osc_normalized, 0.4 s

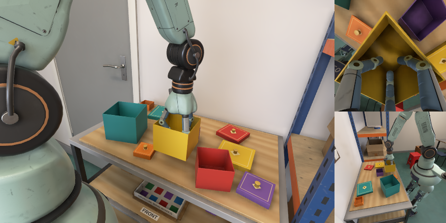R 292 -182 110, -1 1 -100, 9 -100 -1, 37, tips 0 -27 146, 23 14 146, -23 13 147. Base. Camera -174 -293 417, 86 28 -43, 32 -95 3

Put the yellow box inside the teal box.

[0.053, 0.158, 0.304, -0.015, 0.001, 0.043, 0.28, 0.000, -0.010, -0.002, 0.008, -0.001, 0.000, -0.010, 0.010, -0.003, 0.000, 0.000, 0.000]
